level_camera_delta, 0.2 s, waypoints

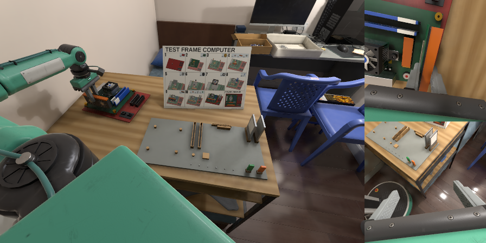R 476 286 108, -39 73 56, 80 -4 60, 110. L -425 483 607, 0 100 0, -31 0 -95, 20. Base. Head 40 47. Camera 573, 0 73 68, 100 0 0

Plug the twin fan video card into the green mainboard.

R500500499 L500503500500500500480 B500500500
